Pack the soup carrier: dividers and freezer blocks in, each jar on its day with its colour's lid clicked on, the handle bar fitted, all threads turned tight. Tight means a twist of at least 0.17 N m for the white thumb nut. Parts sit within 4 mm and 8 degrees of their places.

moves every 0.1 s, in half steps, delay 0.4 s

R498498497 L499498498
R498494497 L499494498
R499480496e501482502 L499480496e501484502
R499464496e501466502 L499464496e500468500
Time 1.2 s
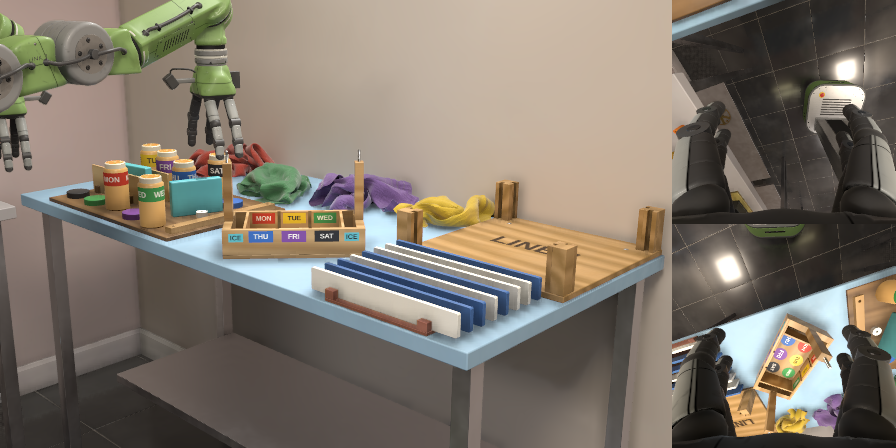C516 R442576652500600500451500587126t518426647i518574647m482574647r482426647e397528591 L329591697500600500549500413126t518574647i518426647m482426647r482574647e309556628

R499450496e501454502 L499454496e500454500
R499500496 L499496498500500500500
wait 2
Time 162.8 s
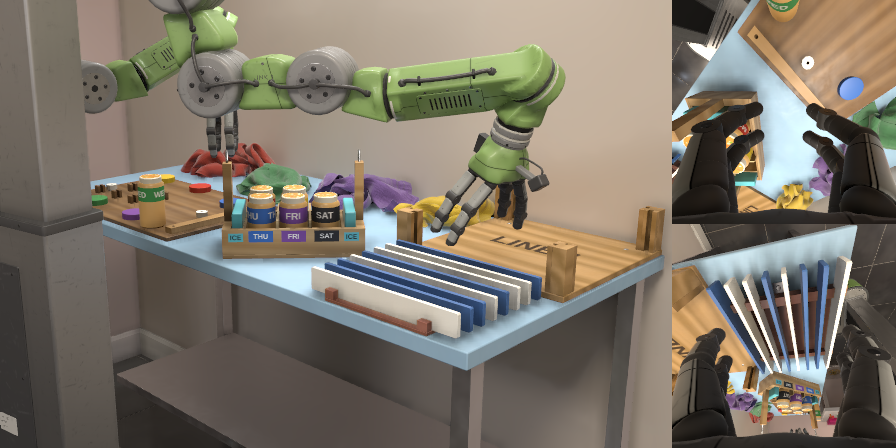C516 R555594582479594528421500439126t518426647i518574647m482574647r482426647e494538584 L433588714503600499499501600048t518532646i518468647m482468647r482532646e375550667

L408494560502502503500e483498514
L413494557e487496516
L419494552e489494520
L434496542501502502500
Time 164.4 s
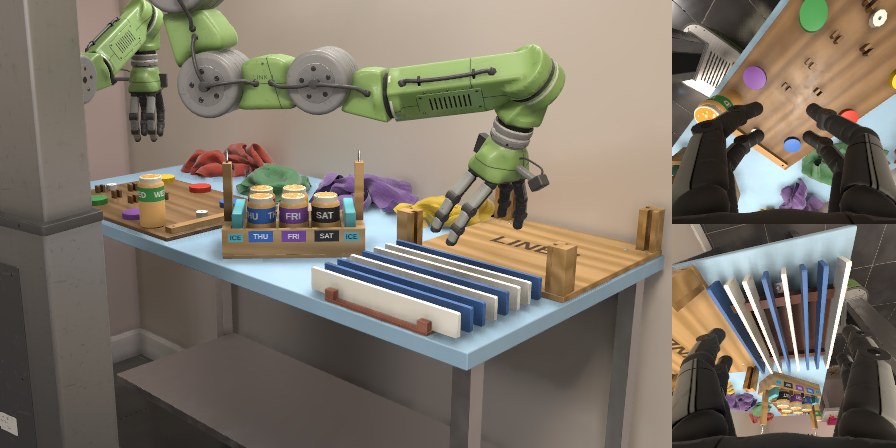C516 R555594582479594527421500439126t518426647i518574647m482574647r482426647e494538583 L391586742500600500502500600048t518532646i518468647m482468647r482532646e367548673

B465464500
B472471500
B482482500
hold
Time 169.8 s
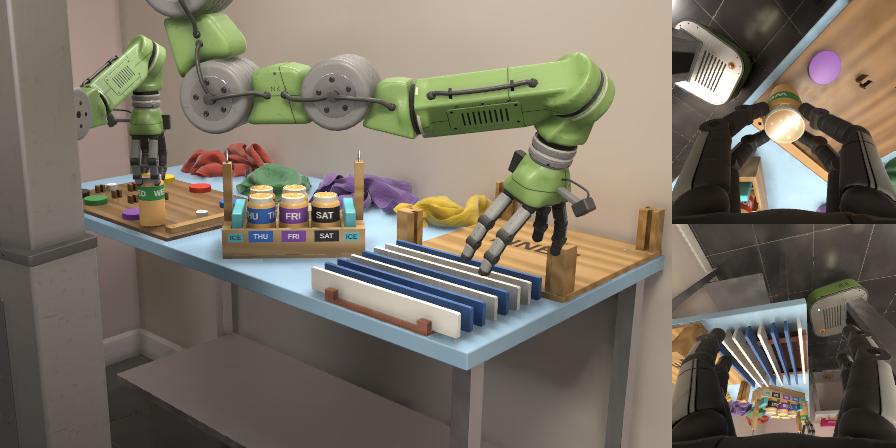C516 R562594548479594528421500439126t518426647i518574647m482574647r482426647e501538549 L399601708500600500501500600032t519524646i518476647m482477647r482525647e374557638

L587450485t500485495i500524491m500523491r500476491
L591456482499498498500i500526490m500524491r500475491
L593458478t499483494i500527489m500525490r500474490
L593460476i500528488m500526489r500473489
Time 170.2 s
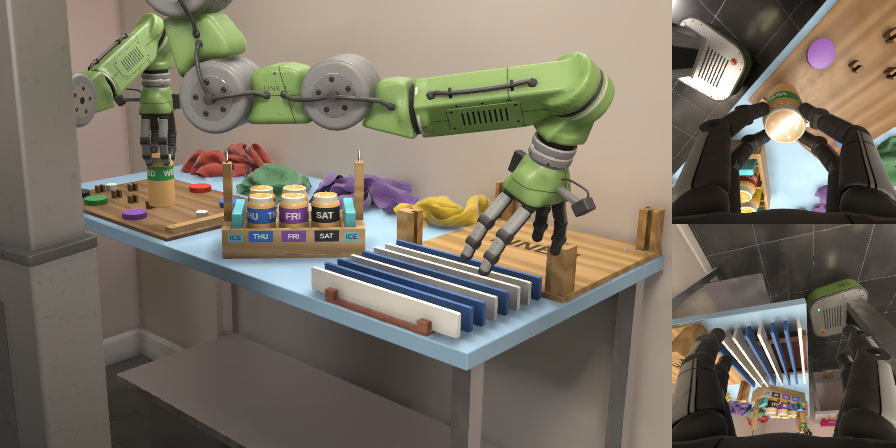C516 R562594547479594528421500439126t518426647i518574647m482574647r482426647e501538549 L409589706500600500501500600032t519523646i518476647m482477647r482525647e378550640

L593462476t499482493i500529487m500527488r500471488
L593464476502498499500t499481492i500531486m500529487r500470487e553470516
L593466476
L594470473499498498500t499479492i500533485m500531486r500468486
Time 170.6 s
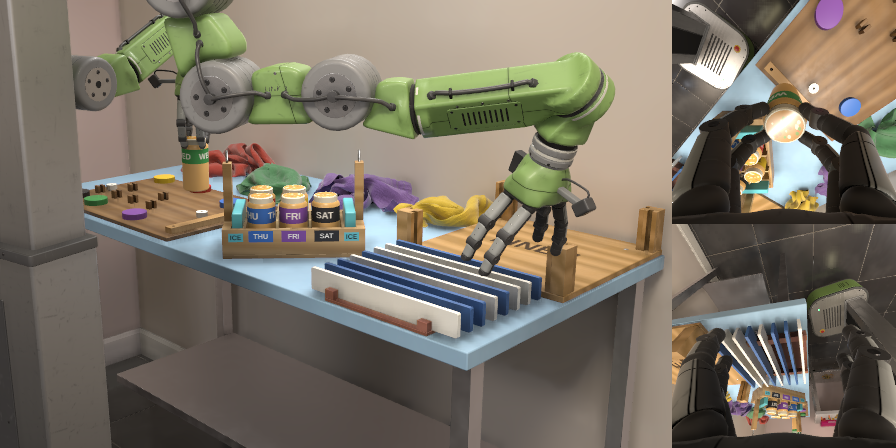C516 R563594548479594527421500439126t518426647i518574647m482574647r482426647e501538549 L429580702499600499500501600031t519523646i518476647m482477647r482525647e387543644

L595478472t499478491i500534484m500532485r500467485
L595482472i500535483m500533484r500466484
L597488471500498497500t499477490i500536482m500534483r500464483
L594494470t499476490i500537481m500536482r500463482
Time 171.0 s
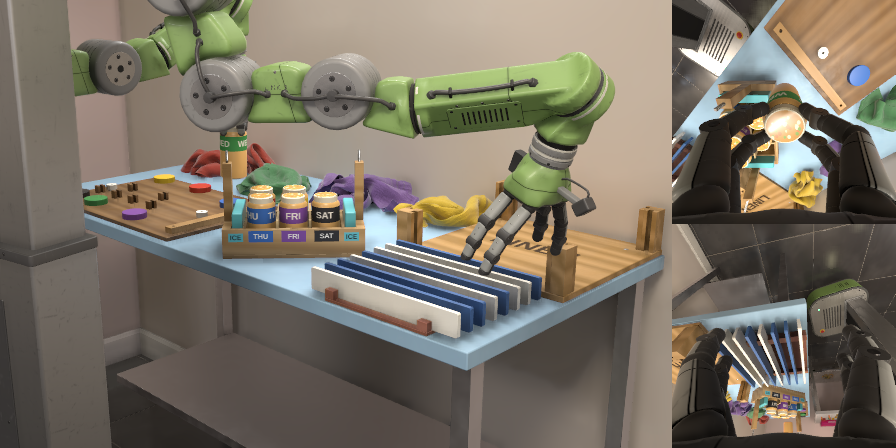C516 R563594548479594528421500439126t518426647i518574647m482574647r482426647e501538549 L450573696499600500499500600031t519523646i518476647m482477647r482525647e400537647

L591502470t499475489i500538480m500537481r500462481
L579510473500498497500i500540479m500538480r500461480
L563518478t499474488m500539479r500460479
L544530486t499473487i500542477m500540478r500459478
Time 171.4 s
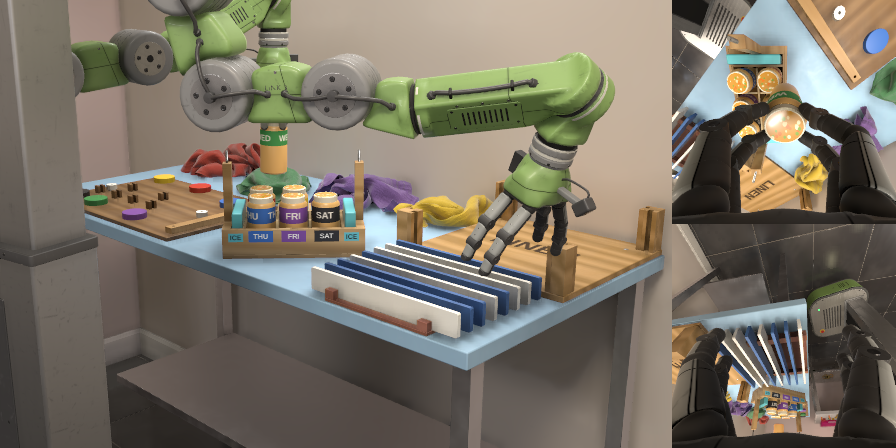C516 R563594548479594528421500439126t518426647i518574647m482574647r482426647e501538549 L470571691499600499498501600031t519523646i518476647m482477647r482525647e411535649

L527542496502498499500
L514546500
L504542502
L498528504
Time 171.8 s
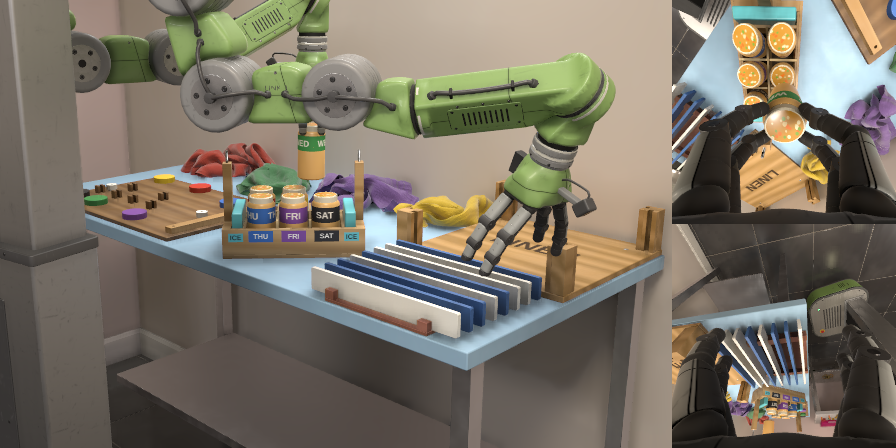C516 R563594547479594528421500439126t518426647i518574647m482574647r482426647e501538549 L488573685499600499497501600031t519523646i518476647m482477647r482525647e424535650

hold
L496498501
hold
hold
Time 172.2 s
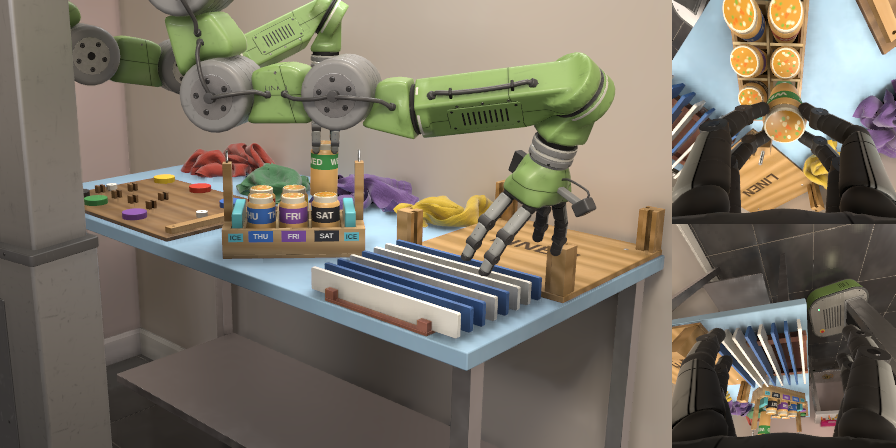C516 R563594548479594528421500439126t518426647i518574647m482574647r482426647e500538549 L493583684499600500496500600031t519523646i518476647m482477647r482525647e427540650

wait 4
L497502495498500497500
L497508495499500496500
L496512498
L496510498
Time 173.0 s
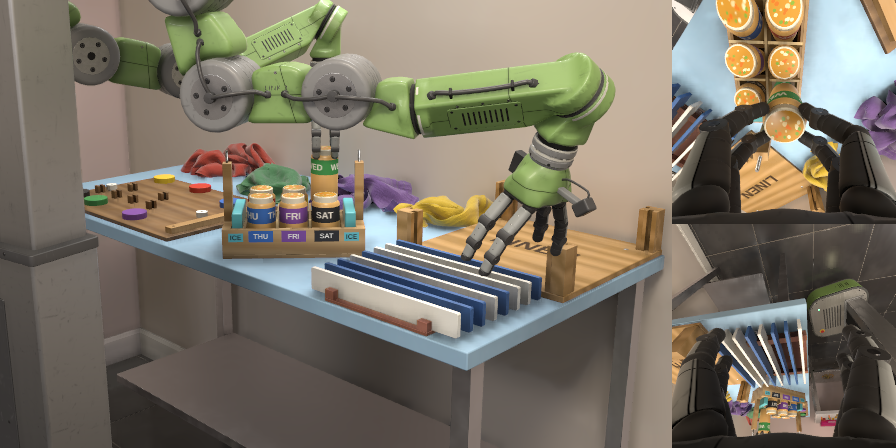C516 R563594548479594528421500439126t518426647i518574647m482574647r482426647e501538549 L493584685499600500496500600031t519523646i518476647m482477647r482525647e427541650

L496508498
L497508500
L497508500499500498500
L497506500
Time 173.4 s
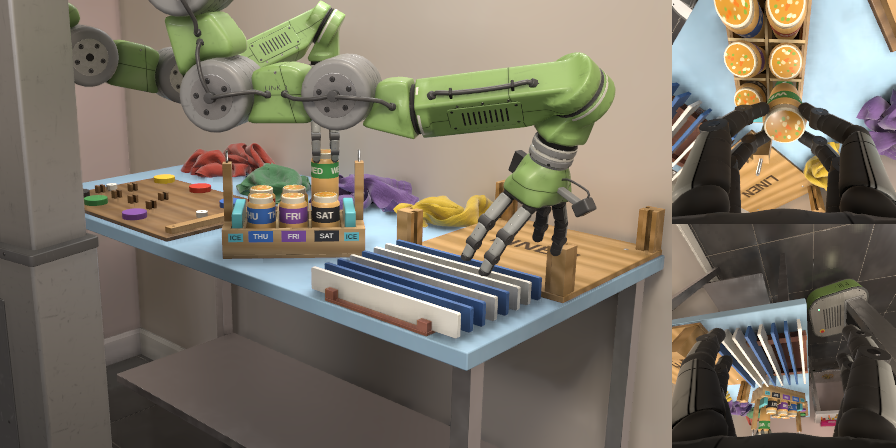C516 R563594548479594528421500439126t518426647i518574647m482574647r482426647e501538549 L493587684501600499496501600031t519523646i518476647m482477647r482525647e426543649

L496502498
L496498498
hold
hold
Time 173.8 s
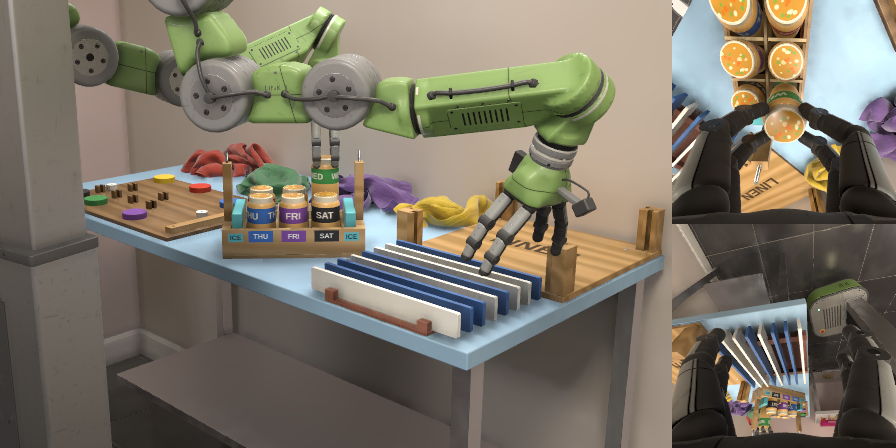C516 R563594548479594528421500439126t518426647i518574647m482574647r482426647e501538549 L493589684501600499496501600031t519523646i518476647m482477647r482525647e425544649

L497508500
L497522500
L496534501
L496540501
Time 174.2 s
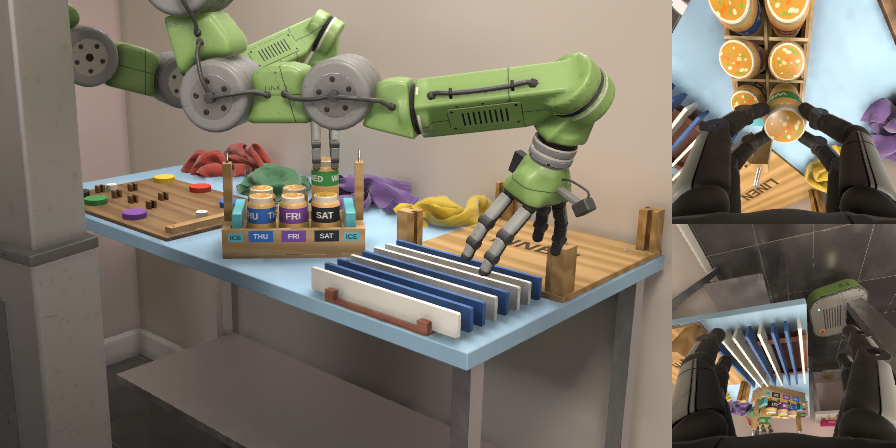C516 R563594548479594528421500439126t518426647i518574647m482574647r482426647e501538549 L493590684502600499496501600031t519523646i518476647m482477647r482525647e425545649

L496544498
L496540498
L496528498
L496518498
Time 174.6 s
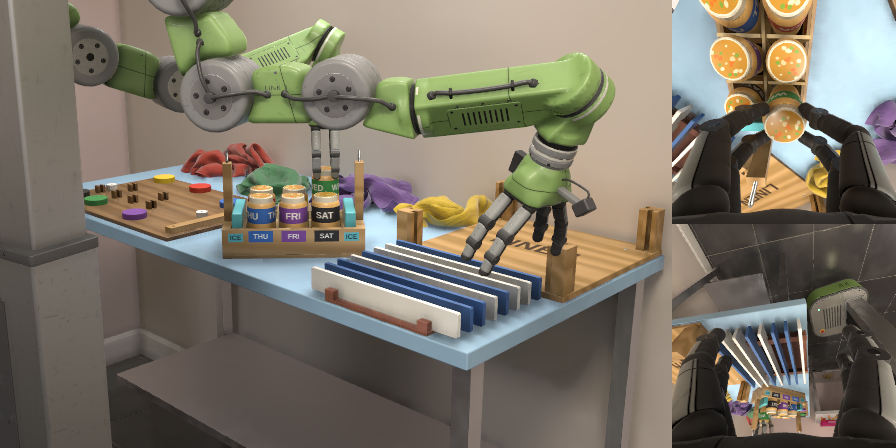C516 R563594548479594528421500439126t518426647i518574647m482574647r482426647e501538549 L493596684502600499496501600031t519523646i518476647m482477647r482525647e425547649

hold
hold
hold
hold
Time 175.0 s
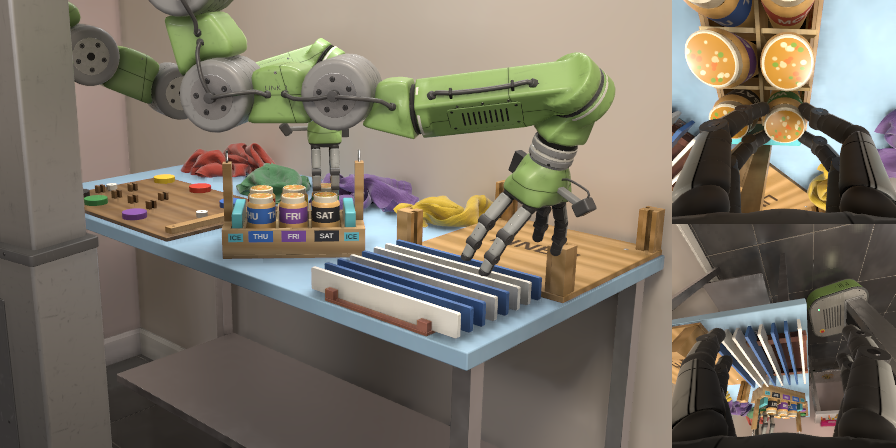C516 R563594548479594528421500439126t518426647i518574647m482574647r482426647e501538549 L493604684502600499496501600031t519523646i518476647m482477647r482525647e424550648

L496502501t499474489i500540479m500538480r500461480
Lt499484494i500527489m500525489r500474489
Lt499499499i500507497m500505497r500493497
Lt499506501i500496500m500495500r500504500
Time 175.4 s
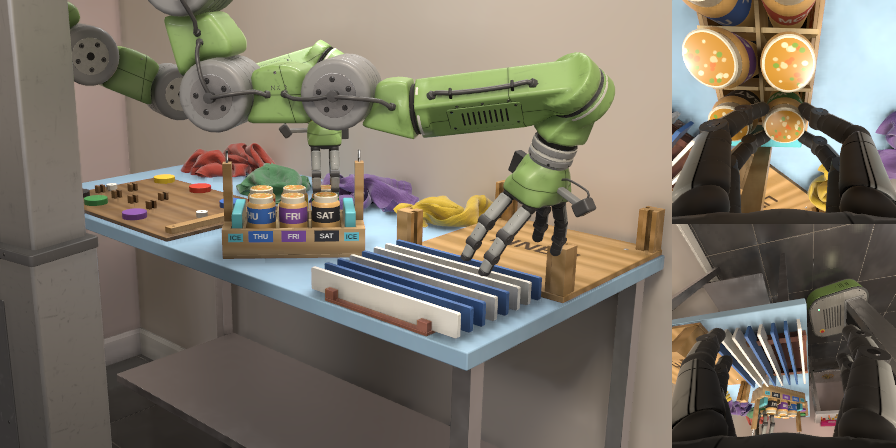C516 R563594547479594528421500439126t518426647i518574647m482574647r482426647e501538549 L493605684502600499496501600031t519523646i518476647m482477647r482525647e424550648

Lt499507501i500495500m500494500r500505500
Lt499507501i500495500m500493500
Lt500503500i500496500m500495500
Lt500500501i500497500m500497500r500501500
Lt500499500
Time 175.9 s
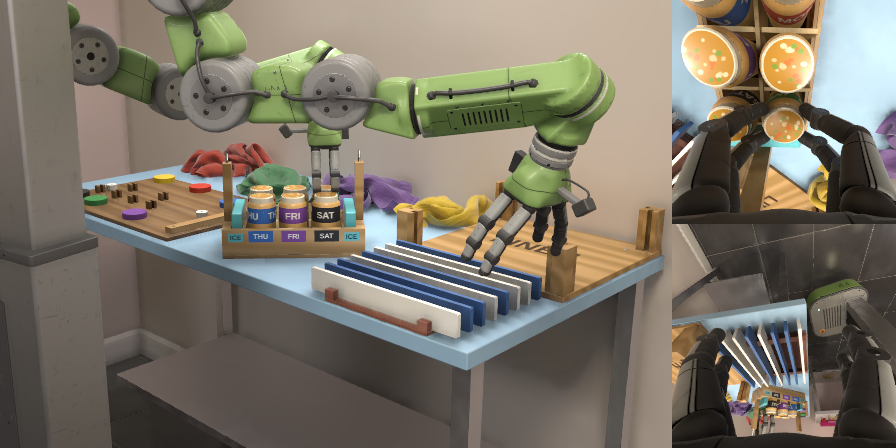C516 R563594547479594528421500439126t518426647i518574647m482574647r482426647e501538549 L493605684502600499496501600035t519525646i518474646m482475646r482525646e424550648

Lt500499500
hold
hold
L497484500m500500501
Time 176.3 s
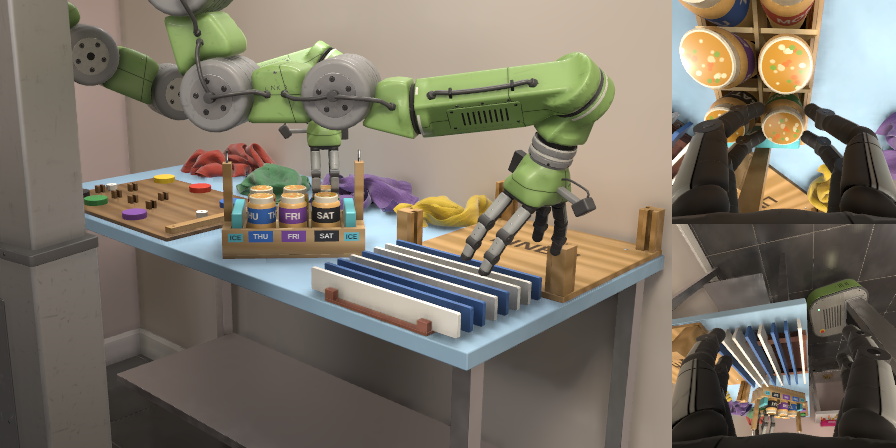C516 R563594548479594528421500439126t518426647i518574647m482574647r482426647e501538549 L493605684502600499496501600043t518530647i518471646m482471646r482529646e424550648

L497470500
L494460502i500501500
L485460506t500503500i500498500m500498500r500503500
L467466516t500507500i500494500m500494499r500507500
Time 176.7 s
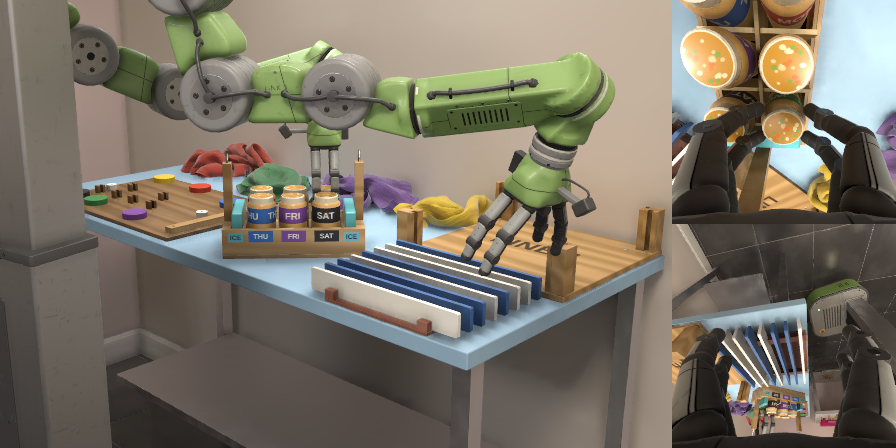C516 R563594548479594528421500439126t518426647i518574647m482574647r482426647e501538549 L493605684502600499496502600043t518529647i518470646m482470646r482529646e424550648

L450478526
L431488537501498502500
L415494543
L406500547498496501500m500499500
